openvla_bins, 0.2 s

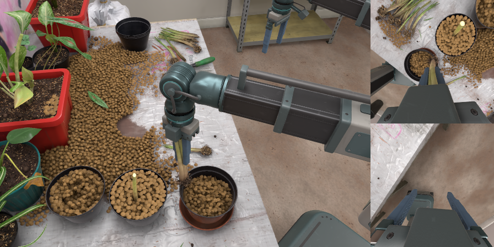R 326 -295 1146, 0 67 74, 73 -51 46, 80. L -8 90 798, 3 74 67, -82 -37 44, 14. Camera 892, 0 -67 -74

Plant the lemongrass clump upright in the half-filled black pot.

128 128 128 128 128 128 255 157 133 123 128 134 133 31
